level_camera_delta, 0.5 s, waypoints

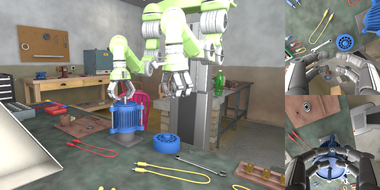R -97 184 847, 5 100 -7, 85 0 53, 15, tips 18 -16 131, 18 15 130, -18 15 131, -18 -15 130. L 121 126 639, 9 100 3, -36 0 93, 15, tips 18 15 131, 18 -15 130, -18 -16 131, -18 16 131. Base. Camera 356, 0 18 98, 100 -1 0

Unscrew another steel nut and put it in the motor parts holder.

R482500500500633500501t500500500i500500500m500500500r500500499 L486499499500494501501t500500500i500501500m500501500r500499500 B500500500
